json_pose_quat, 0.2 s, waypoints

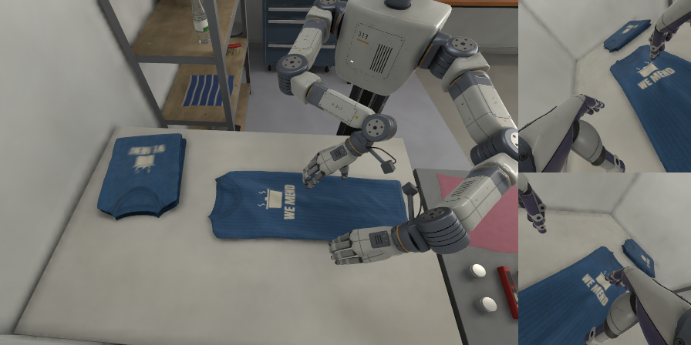R 564 117 954, 2 -2 -100, 79 -61 2, 96, tips 15 -12 123, 21 106 124, 4 107 125, -13 107 122, -27 101 104. L 692 280 954, -4 -6 -100, -65 76 -2, 96, tips 15 12 123, 21 -106 124, 4 -106 125, -13 -107 121, -28 -104 102. Base. Camera 1000 223 1641, -41 -35 -84, -63 78 -2
{"right": {"position": [0.564, 0.117, 0.954], "rotation": [0.011, 0.897, 0.442, 0.004], "gripper": 0.096, "thumb": [0.015, -0.012, 0.123], "index": [0.021, 0.106, 0.124], "middle": [0.004, 0.107, 0.125], "ring": [-0.013, 0.107, 0.122], "little": [-0.027, 0.101, 0.104]}, "left": {"position": [0.692, 0.280, 0.954], "rotation": [0.030, 0.343, -0.939, 0.023], "gripper": 0.096, "thumb": [0.015, 0.012, 0.123], "index": [0.021, -0.106, 0.124], "middle": [0.004, -0.106, 0.125], "ring": [-0.013, -0.107, 0.121], "little": [-0.028, -0.104, 0.102]}, "base": [0.000, 0.000, 0.000]}

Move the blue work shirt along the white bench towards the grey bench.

{"right": {"position": [0.564, 0.116, 0.954], "rotation": [0.012, 0.897, 0.442, 0.004], "index": [0.022, 0.106, 0.124], "middle": [0.004, 0.106, 0.125], "little": [-0.028, 0.104, 0.102]}, "left": {"position": [0.693, 0.280, 0.954], "thumb": [0.016, 0.012, 0.123], "ring": [-0.013, -0.107, 0.122]}, "base": [-0.020, 0.030, -0.106]}
